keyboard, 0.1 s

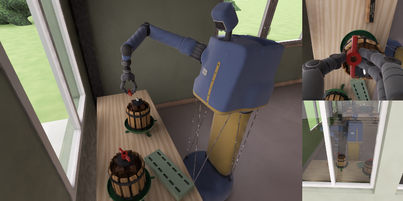R -209 713 1277, -1 100 0, 96 1 27, 24, tips 0 -24 176, 15 23 177, -15 22 178. Base. Camera 1095, -2 54 84, 100 4 0

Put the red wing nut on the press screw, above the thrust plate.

> d17 r7 s14 q1 x15
